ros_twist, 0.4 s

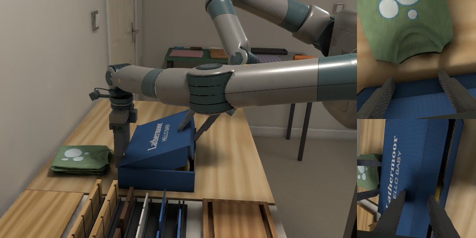R 546 19 131, 56 1 -83, -83 0 -56, 44. L 751 29 38, 1 0 -100, -1 -100 0, 87. Base. Camera 539 981 557, 4 -93 -37, -100 -5 3

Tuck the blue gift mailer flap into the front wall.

right_twist: {linear: {x: 0.010, y: 0.001, z: -0.010}, angular: {x: 0.00, y: 0.00, z: 0.00}}
right_gripper: {position: 0.044}
left_twist: {linear: {x: 0.000, y: 0.000, z: 0.000}, angular: {x: 0.00, y: 0.00, z: 0.00}}
left_gripper: {position: 0.087}
cmd_vel: {linear: {x: 0.000, y: 0.000}, angular: {z: 0.000}}
